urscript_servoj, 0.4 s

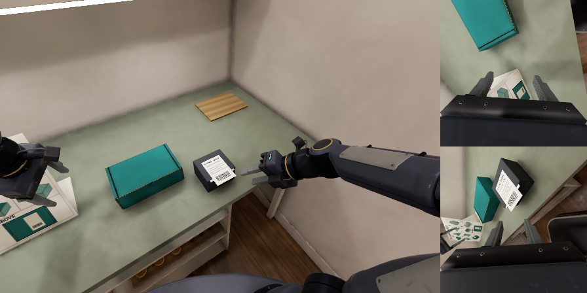R joints -47 4 -52 126 42 42 -20, 389 -119 1018, 31 66 -69, -17 -67 -72, 42. L joints -9 -7 -27 104 -20 66 -105, 360 395 1068, 21 0 -98, -98 0 -21, 80. Torso joints 490. Base. Head -4 46. Camera 51 -5 1505, 69 -5 -72, -7 -100 0
servoj([-0.8181, 0.0670, -0.9093, 2.1952, 0.7397, 0.7393, -0.3518]) # right
rq_move(157) # right
servoj([-0.1562, -0.1301, -0.4674, 1.8109, -0.3432, 1.1457, -1.8352]) # left
rq_move(69) # left
set_torso([0.490])
set_base([0.000, 0.000, 0.0000])
set_head([-0.0682, 0.8033])

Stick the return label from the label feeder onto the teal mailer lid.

servoj([-0.4705, 0.4152, -0.8587, 2.2166, 1.2937, 1.2337, -0.8037]) # right
rq_move(188) # right
servoj([-0.1561, -0.1292, -0.4676, 1.8108, -0.3426, 1.1456, -1.8355]) # left
